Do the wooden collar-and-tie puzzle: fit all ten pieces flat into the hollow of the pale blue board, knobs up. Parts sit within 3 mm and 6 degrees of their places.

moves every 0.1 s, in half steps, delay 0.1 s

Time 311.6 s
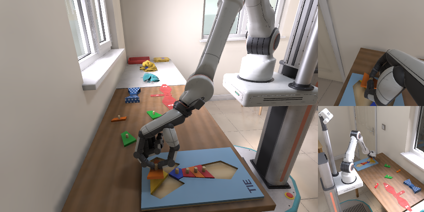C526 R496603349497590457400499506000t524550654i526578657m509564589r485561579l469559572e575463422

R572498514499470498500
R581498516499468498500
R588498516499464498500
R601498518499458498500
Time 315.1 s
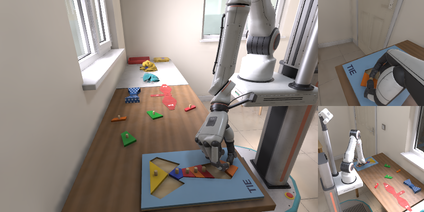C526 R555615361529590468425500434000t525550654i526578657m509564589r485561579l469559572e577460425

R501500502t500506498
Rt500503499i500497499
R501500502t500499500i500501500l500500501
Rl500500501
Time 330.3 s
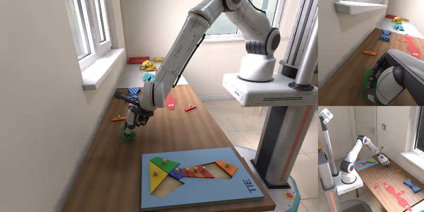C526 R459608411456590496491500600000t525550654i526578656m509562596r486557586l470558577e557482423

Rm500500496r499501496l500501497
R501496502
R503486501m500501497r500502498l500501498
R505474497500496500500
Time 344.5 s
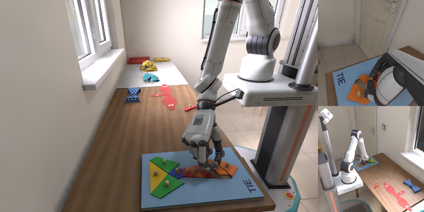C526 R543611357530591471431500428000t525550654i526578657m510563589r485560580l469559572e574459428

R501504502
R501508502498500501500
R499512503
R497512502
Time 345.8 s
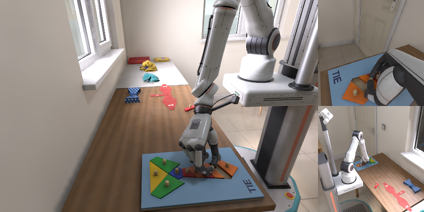C526 R541615357530590470431499428000t525550654i526578657m510563589r485560580l469559572e570463427

R501500502t500499500i500501500r500499500
Rt500499500r500499500
Rt500498500i500502500
R503496501t500498500i499503500
R503486501t500494500i499508500m500499502r500500502l500499502
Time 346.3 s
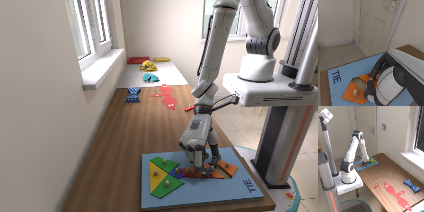C526 R541615357530590470431499428002t524548654i526580657m510563589r486559580l469559572e570463427

R499470503t500491501i499511500m500499508r500497504
R492450509500506500500t500494501m499499508r500498508l501497507
R481442520500514500500t500498501m499500509r500499506l501499504
R465454539500526500500t500501500m499500508r500500504l502497505
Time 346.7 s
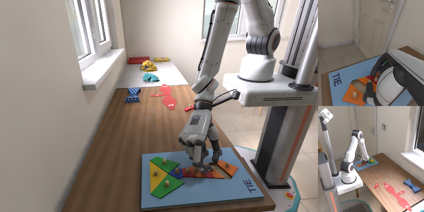C526 R540609358529590469429499430015t524540655i525590657m509562596r486557584l469558575e573459430

R446474559500540500500m500500507r500500503l501498504
R436490574503550501500m500500503r500500503l501498504
R433498580503556501500m500500502r500500503
R439500579503556501500r500500503l500500502
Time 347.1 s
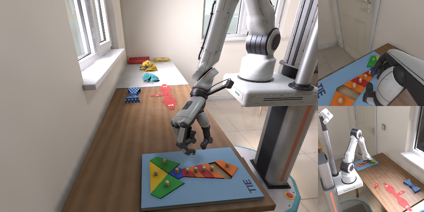C526 R528603369519591462412499452015t524541655i525592657m509562604r486557590l470554582e577453437

R448500578503556501500r500500503l500501502
R456500576503556501500m500500501
R463500572503554501500
R469502571504552502500r500500501
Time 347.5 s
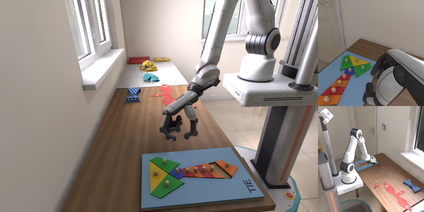C526 R515602385503590458400500492014t524541655i525592657m509562605r486557593l470555584e579451440

R475500572505554501500
R482500573504554500500
R486500572503554501500
R495502575504556500500
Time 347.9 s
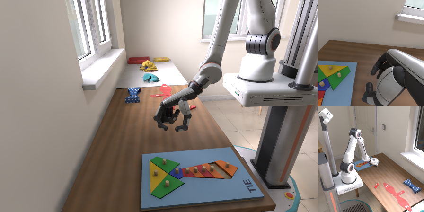C526 R508602400487591460405500531014t524541655i525592657m509561605r486557594l470555584e581450440

R500502576504558500500
R507502577504560500500
R513504575504560500500
R521504576503558498500
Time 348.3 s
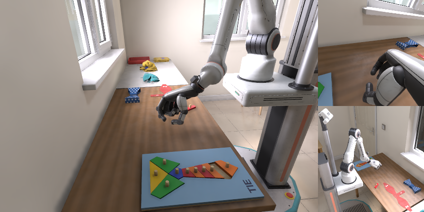C526 R507602417472591470427500568014t524541655i525592657m509561605r486557594l470555584e582449439

R525502576503558498500
R532500576503558498500
R538502575503560498500
R543502575503560498500
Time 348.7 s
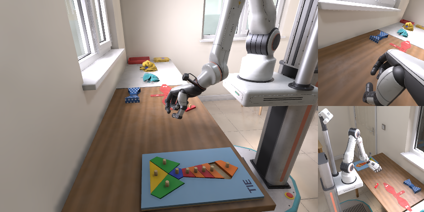C526 R511602432464591482457500590014t524541655i525592657m509562605r486557594l470555584e583450438

R550502575502560496500
R556502574501558497500
R561502573501558497500
R568502574502558496500
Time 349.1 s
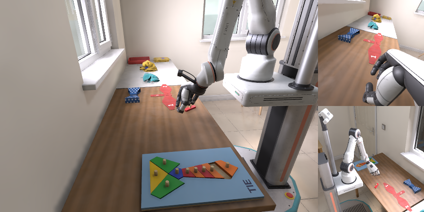C526 R522603451461592501506501600014t524541655i525592657m509562605r486557594l470555584e582450439

R575500574502558496500
R575500570501556497500
R570502561501550497500
R558508549501540497500
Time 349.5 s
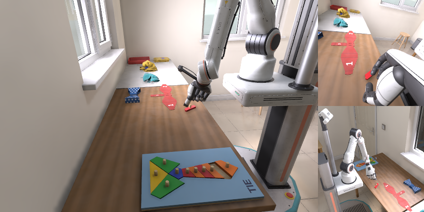C526 R537603467465592517546501589014t524541655i525592657m509562605r486557594l470555584e581449443

R543514535501528497500
R526520522501516497500
R509522508
R502516503
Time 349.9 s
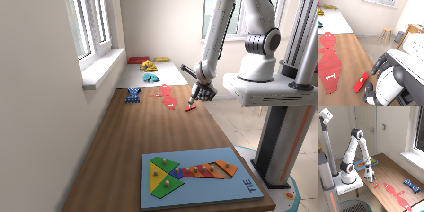C526 R547605475471593524565500576014t524541655i525592657m509562605r486557594l470555584e577450445

hold
hold
hold
R499502505
R493508511
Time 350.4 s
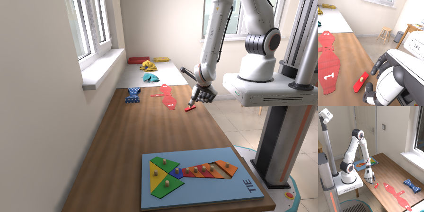C526 R547608476471593525565500576014t524541655i525592657m509562605r486557594l470555584e575452445

R489518520
R484524525
R486528524
R488526519t500503500i500497500
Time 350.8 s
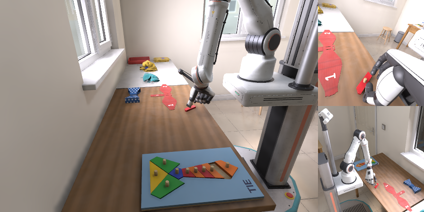C526 R545611479472593524565500576014t524541655i525592657m509562605r486557594l470555584e570454446

R491522512t500505500i500495500
R495514507i500495500
R500506504t500503500i500494500
Rt500502500i501494500
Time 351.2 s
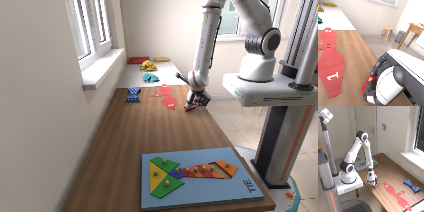C526 R542616482472593525565500576008t524545655i525588657m509561605r486557594l470555584e565459446

Rt500502500i501494500
Rt500503500i501494499
Rt500503500i501494499
Rt500504500i500494500
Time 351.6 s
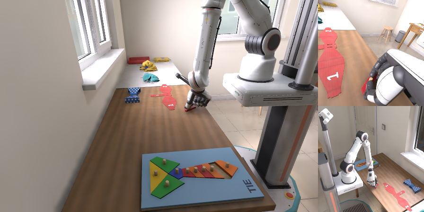C526 R542617482471593525565500576003t524548655i526582657m509561605r486557594l470555584e565459446

Rt500499500i500499500
Rt500502498i500498498m500500499r500500499
R500494500t501504497i501496496m500500496r500500496l501501497
R500484500t501507497i501494497m500500495l501501496
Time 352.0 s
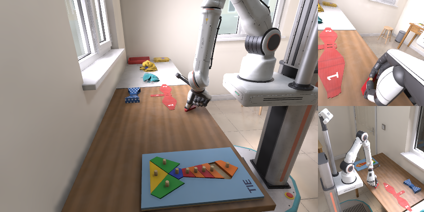C526 R542616482471593525565500576000t524549654i526579657m509562605r486557594l470555584e565459446

R501472502m500500495r500500496
R502466503i501494498m500500495r500500496l501501496
R503470501t500506498m500500496r500500496
R500480500m500500496r500501496l501501497
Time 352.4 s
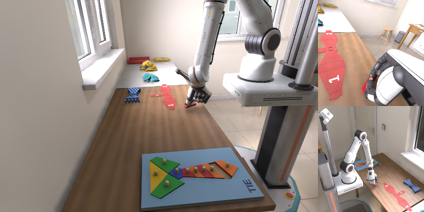C526 R542610482471593524565500576000t525550654i526578656m509562598r486557588l470557579e569455448

R500490500i501494497m500500496r500501496l500501497
hold
Rt501507498m500500496r499501496l500501497
R501500502
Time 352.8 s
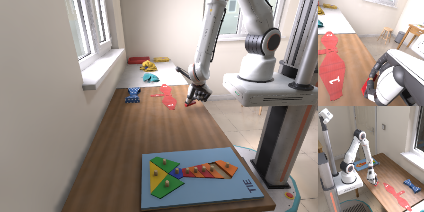C526 R542609482471593525565500576000t524550654i526578656m509562594r486558584l470558576e572453449

R501498502m500501497r499501497l500501497
R502486499
R501474490500496500500m500502498r500502498
R503472466500488500500
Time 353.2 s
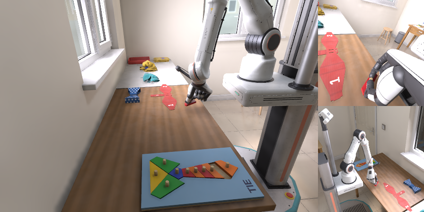C526 R542607482471593524565500576000t524550654i526578657m509563590r486559580l469559573e573452449

R504478438500478500500
R504488410500468500500
R506496390500464500500
R507500383500460500500
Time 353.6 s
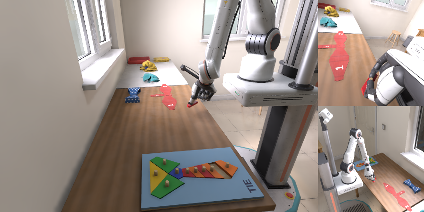C526 R543603466467593519549499587000t524550654i526578657m509564589r486560580l469559572e581449443

R505500380497458499500
R507500383497460499500
R505500384497460499500
R504500382497458499500
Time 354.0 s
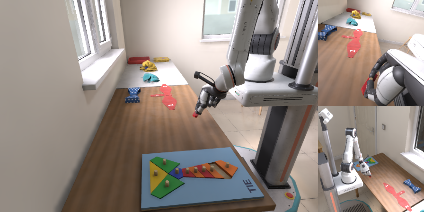C526 R544603439463592509521499598000t524550654i526578657m509564589r486560580l469559572e589450430

R505500380497456499500
R504500382497458499500
R504500382499460498500
R503500381497458499500
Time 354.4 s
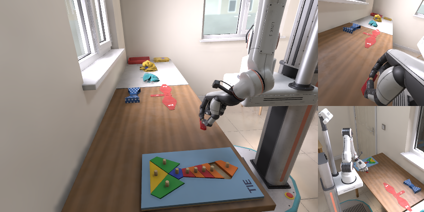C526 R545603412462593498490498599000t524550654i526578657m509564589r486560580l469559572e597452421

R502500379497458499500
R504498382497458499500
R503498381497458499500
R503500385498460501500
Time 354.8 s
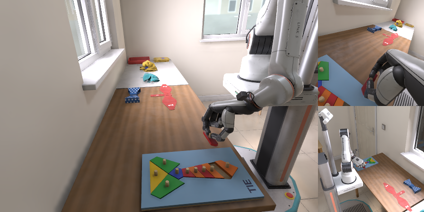C526 R546603388465593488463498593000t524550654i526578657m509564589r486560580l469559572e602455414

R502504388498460501500
R502516407496466500500
R502528435496476500500
R501532465497486499500
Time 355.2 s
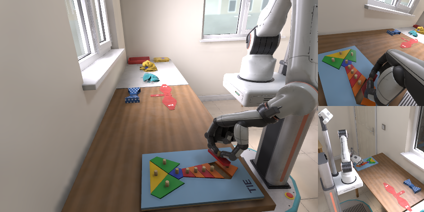C526 R547605362470593478437498578000t524550654i526578657m509564589r486560580l469559572e605460407

R498528489
R498518501
hold
R499498503498500501500
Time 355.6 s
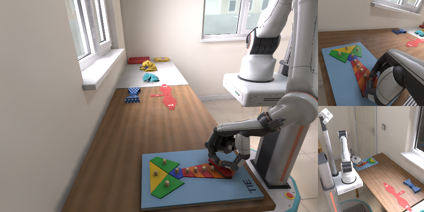C526 R547611359471593477434499575000t524550654i526578657m509564589r486560580l469559572e604464403

hold
R501500502
R501500502
R501500502
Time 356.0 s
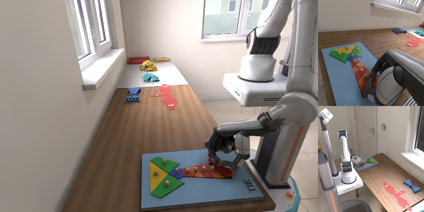C526 R547611359471593476434499575000t524550654i526578657m509564589r486560580l469559572e604464403

R500502500500498500500
R500504500
R500504500500498500500
R500506500
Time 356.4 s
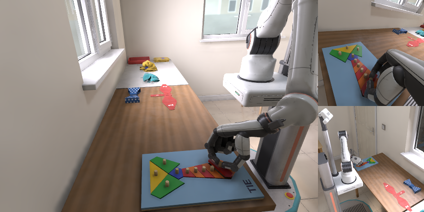C526 R547612359471593476433499575000t524550654i526578657m509564589r486560580l469559572e604465403

R500510500
R501512502
R501510502
R499508503
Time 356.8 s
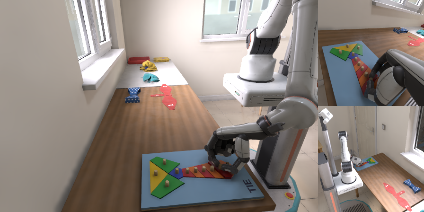C526 R547614358471593476433499574000t524550654i526578657m509564589r486560580l469559572e604466401

R499504503
hold
hold
R501500502t501505498i501495497r500501499
R501502502t500502499i500498499
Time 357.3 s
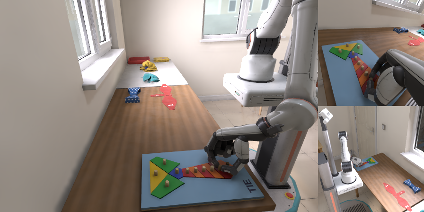C526 R547615359471593476433499574000t524550654i526578657m509564589r486560580l469559572e604467401

Rt500499500i500501500r500499500
Rt500498500i500501500r500499500
Rt500498500i500502500
R501498502t500498500i500502500
R500488500t500495500i499507500m500499502r500500502l500499502
R498476501t500498500i499504500m500498507r500500505
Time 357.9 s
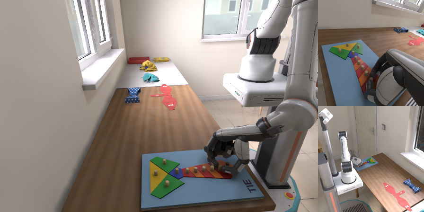C526 R547615359471593476433499574003t524548654i526581657m509564589r486560580l469559572e604467400

R499456503t500494500i499508500m500499508r500499505l501497507
R499438505t499490501i498511500m500500509r500498509l501498505
R490424510500504500500t498485504i498515500m500500509l501497505
R477418520500506500500t496484513i497517510r500499506l501498504
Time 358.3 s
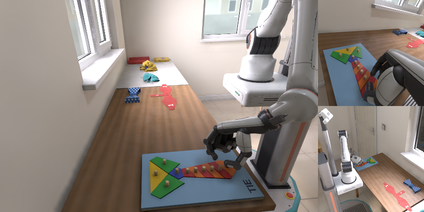C526 R547606359471593476433499574014t524541655i525590657m509562598r486558586l470556578e605461406

R462422531500510500500t498485519i498513518m500499505l501499504
R449432543502514499500t499489517i499507516m500500502r499500503
R438446552502516499500t500493509l500501502
R430456559500518500500t500495503i500503503l500501502
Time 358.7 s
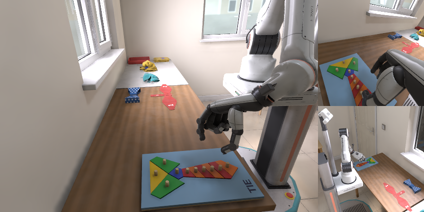C526 R539590365470593478438499579043t521521673i522609673m509562605r486557592l470555582e604452418

R426470564501520502500t500500499r500500501
R422476568501520502500
R422480568501520502500t501504498
R420478569501522502500t501501500
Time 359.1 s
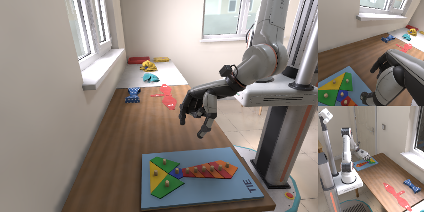C526 R523582379468593482450499586046t521519675i522612676m509562605r486557594l470555584e598449426

R424480565501522502500
R428482562501520502500
R439486554501516502500
R452486541502512503500t499500500
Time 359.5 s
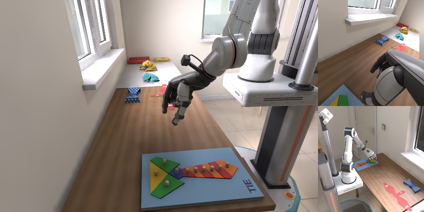C526 R506578393466593487464500593045t522520675i522612676m509562605r486557594l470556584e591449430

R469490530502510503500
R482494517
R492498509
hold
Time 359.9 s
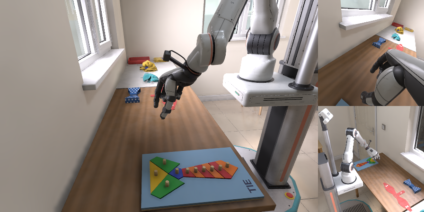C526 R498576400464593490470499596045t521520675i522612676m509562605r486557594l470556584e588450432

R503498501500502500500
R503498501
hold
hold
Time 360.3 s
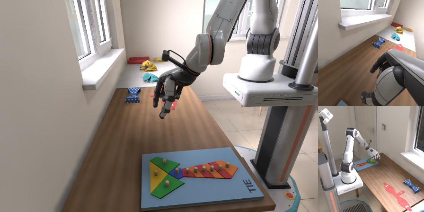C526 R497576400464593490471499596045t521521675i522612676m509562605r486557594l470556584e588450432

hold
hold
hold
hold
